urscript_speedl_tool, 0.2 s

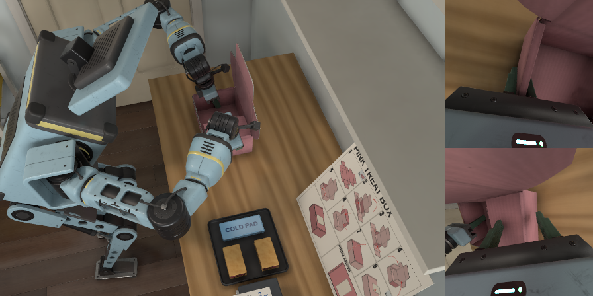R 7 1179 920, 15 86 48, 33 42 -85, 70. L -57 1251 1134, 27 96 7, 24 0 -97, 10. Base. Camera 1271, -2 80 59, 100 3 0

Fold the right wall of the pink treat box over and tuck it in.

speedl(in_tool([-0.017, -0.028, 0.042, -0.73, 0.01, 0.00]), a=5) # right
rq_move(103) # right
speedl(in_tool([0.000, 0.000, 0.000, 0.00, 0.00, 0.00]), a=5) # left
rq_move(237) # left
set_base([0.000, 0.000, 0.00])
